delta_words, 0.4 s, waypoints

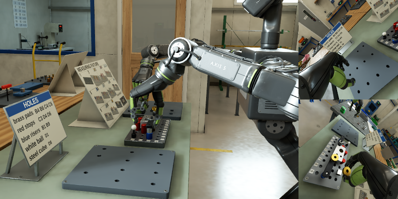R -13 290 1286, 0 100 0, -30 0 -95, 25, tips 15 27 124, 24 66 125, 6 67 125, -10 43 56, -22 42 51. L -6 243 797, 0 100 0, 95 0 -32, 28, tips 15 -17 124, 15 -77 125, 6 -43 75, -10 -40 66, -22 -39 60. Base. Camera 399, 0 22 97, 100 -2 0

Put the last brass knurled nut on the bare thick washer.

R right 15 up 22 near 88 ccw 29 close 15t501514497i499494499m500492497r500500500l501499500 L right 0t500500500i500499500m500500500r500500500l500500500 B500500500
